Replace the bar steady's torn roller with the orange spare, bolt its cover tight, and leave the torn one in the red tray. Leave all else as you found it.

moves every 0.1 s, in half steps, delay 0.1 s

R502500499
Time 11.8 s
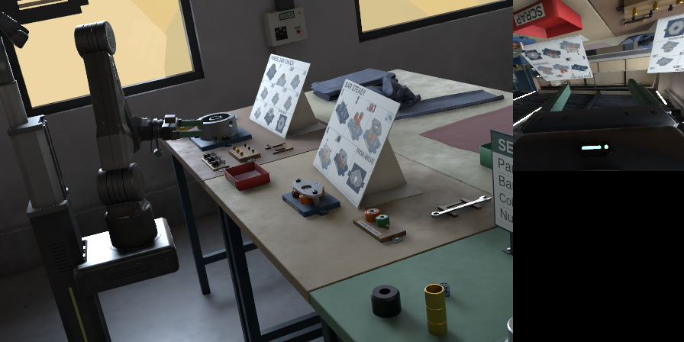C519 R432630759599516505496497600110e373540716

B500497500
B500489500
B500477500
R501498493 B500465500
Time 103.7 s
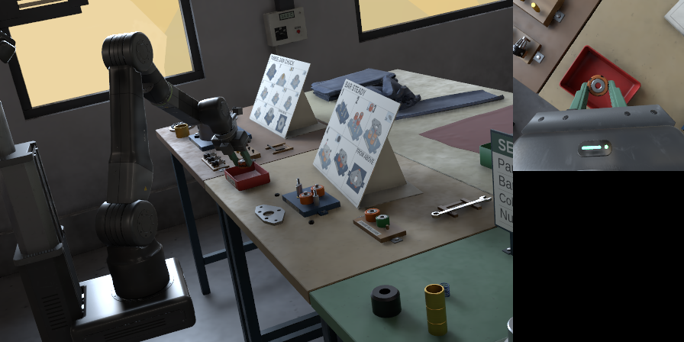C519 R463659731522590537586500449037e408546652

hold
R498512496
R498528496
R499540498
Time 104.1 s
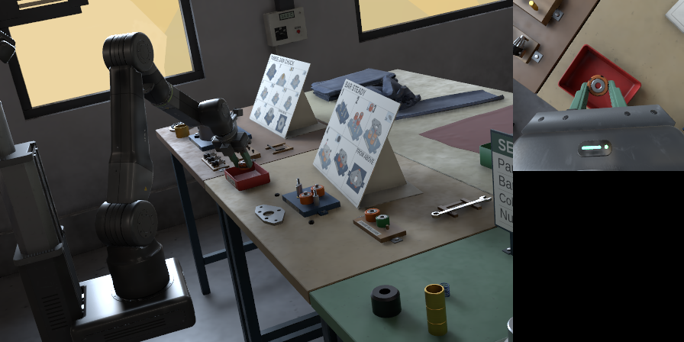C519 R463662731522590537586500449037e409547654

R499544498
R499536498
R499522498503500501517
R499510498
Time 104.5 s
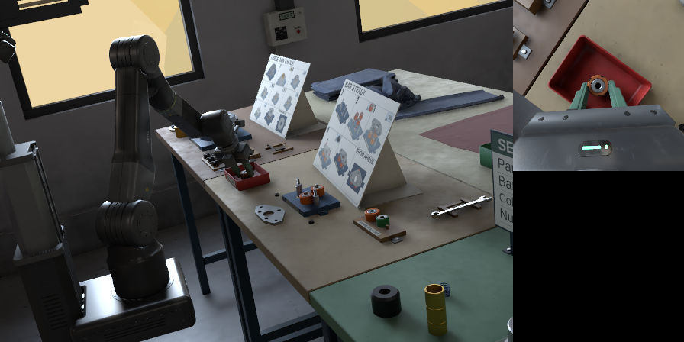C519 R463670731522590537586500449037e411549659

R501502497500500500500
hold
hold
R499498498
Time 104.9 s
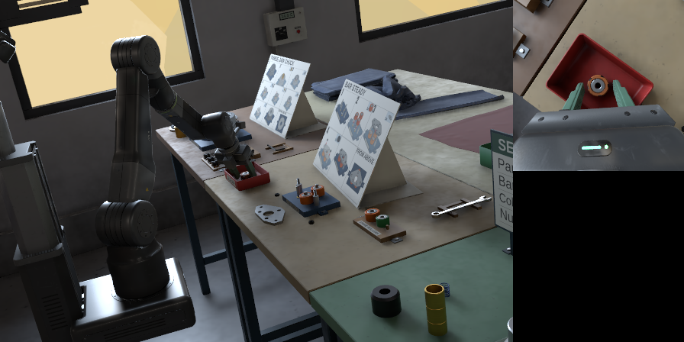C519 R463670731522590537586500449054e411550659

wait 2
R499486498
R499470498
R502444495500502500500
R507426487500504500500
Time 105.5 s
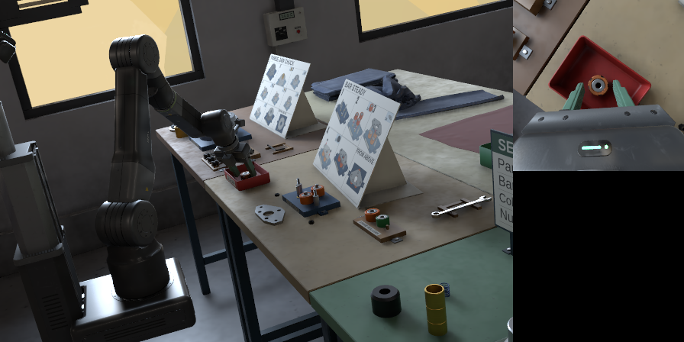C519 R463667731522590537586500449054e410549657

R524424465499510503500
R541438440497518504493
R554456422496524505500
R557470416496526505500
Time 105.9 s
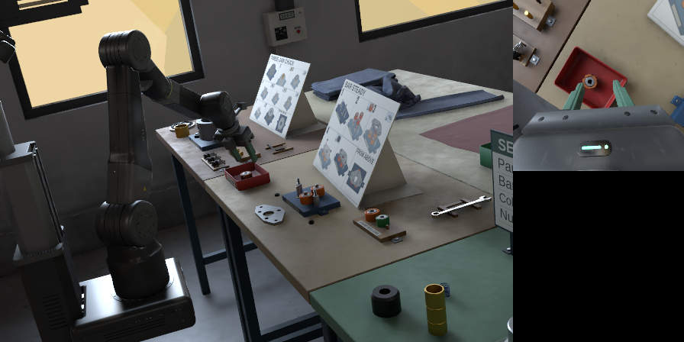C519 R468653724523591535582501443054e408544646

R561478414496528505500
R562484411496528502500
R562488411496528502500
R562490411496530502500
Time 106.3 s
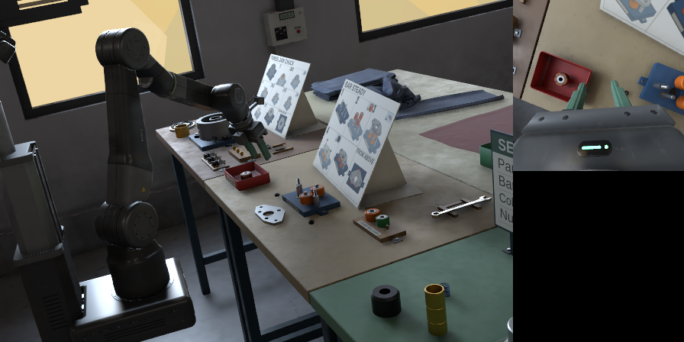C519 R482647703527592527567502426047e409541636

R562494413496530502500
R562496411496528500500
R562496411497528499500
R560498412497530499500
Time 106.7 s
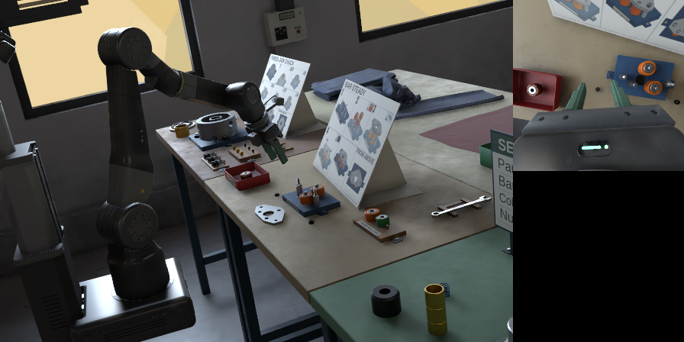C519 R494646687530593520552501415047e411541633

R562498411497530499500
R562500413497528499500
R562502413496528497500
R561502414498530496500
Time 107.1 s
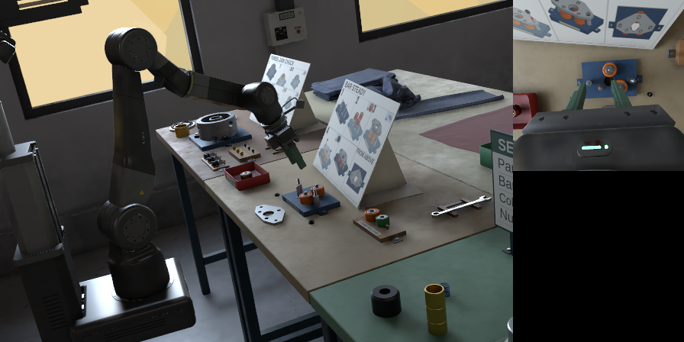C519 R509646666533594511531500405047e418542630

R560500412500530496500
R562502411498528496500
R562504411497528495500
R561506414499528494500
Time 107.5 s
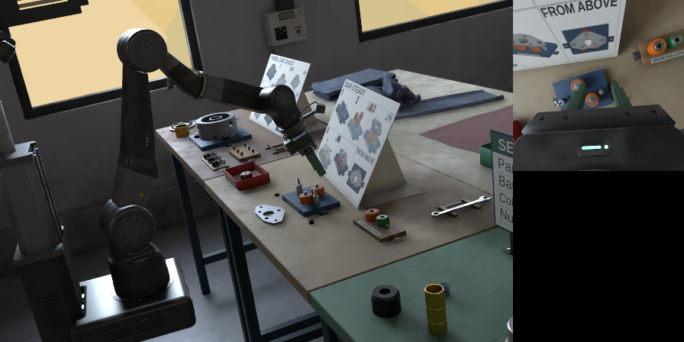C519 R521646649537593504512499401047e423543628

R559508415499528494500
R559510415499528494500
R556514421501526493500
R549518426501522493500
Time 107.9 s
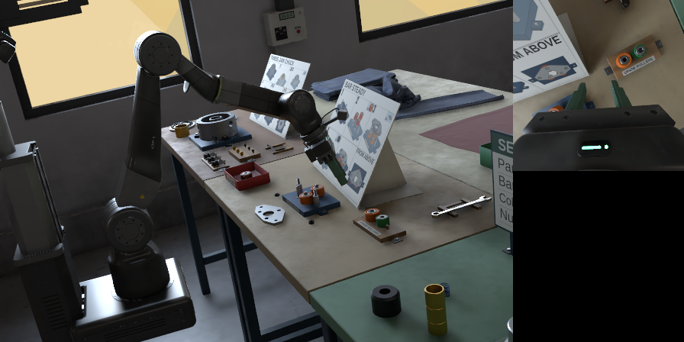C519 R534648631540592495491499400047e432546626

R544524434499520494500
R538530444499518494500
R526532464500512496500
R509526484501506497500
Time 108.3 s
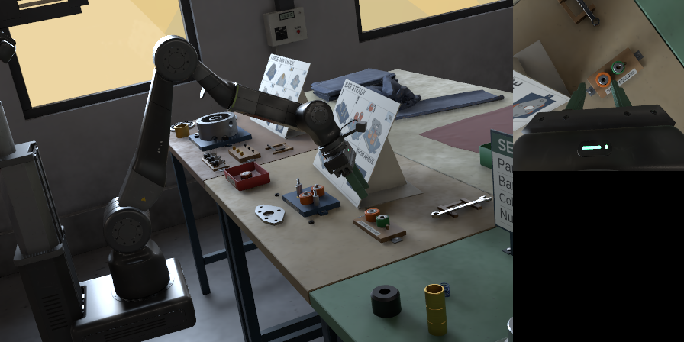C519 R544654617542590489476500403047e442550623

R500512496
R497502499
hold
hold
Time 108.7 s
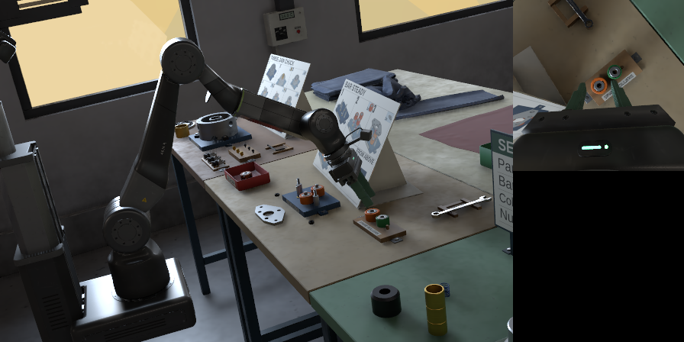C519 R545657614543590488473500404047e445552623

hold
hold
hold
R496498502
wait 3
R499510498
R499524498
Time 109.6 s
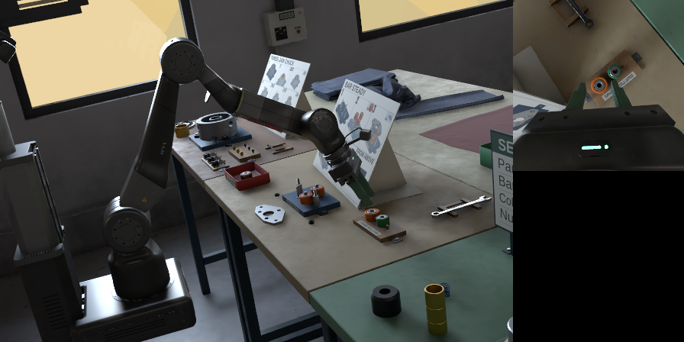C519 R545657615543590488473500404047e445552623

R499538498
R497542499
R496536500
R498522501
